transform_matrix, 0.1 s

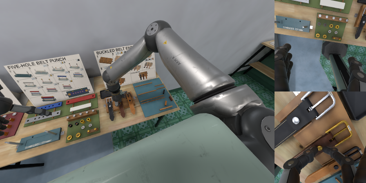R 509 -32 58, 3 -3 -100, 81 -59 5, 9, tips 0 -14 145, 23 102 129, 0 12 146, -23 102 129. L 400 339 346, 0 0 -100, 0 -100 0, 126, tips 0 76 145, 23 -74 147, 0 -74 147, -23 -74 147. Base. Head -22 54. Camera 123 -25 704, 54 -22 -81, -37 -93 0
right matrix: 0.589 0.808 0.035 0.509 0.808 -0.588 -0.030 -0.032 -0.004 0.045 -0.999 0.058; gripper: 0.009; thumb: 0.000 -0.014 0.145; index: 0.023 0.102 0.129; middle: 0.000 0.012 0.146; ring: -0.023 0.102 0.129
left matrix: 1.000 0.000 -0.003 0.400 0.000 -1.000 0.000 0.339 -0.003 0.000 -1.000 0.346; gripper: 0.126; thumb: 0.000 0.076 0.145; index: 0.023 -0.074 0.147; middle: 0.000 -0.074 0.147; ring: -0.023 -0.074 0.147
base: 0.000 0.000 0.000
head: -0.384 0.943

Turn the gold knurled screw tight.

right matrix: 0.630 0.776 0.032 0.508 0.776 -0.629 -0.032 -0.032 -0.005 0.045 -0.999 0.056; gripper: 0.005; thumb: 0.000 -0.012 0.144; index: 0.023 0.103 0.128; middle: 0.000 0.010 0.145; ring: -0.023 0.103 0.129
left matrix: 1.000 0.000 -0.003 0.400 0.000 -1.000 0.001 0.339 -0.003 -0.001 -1.000 0.346
head: -0.381 0.944
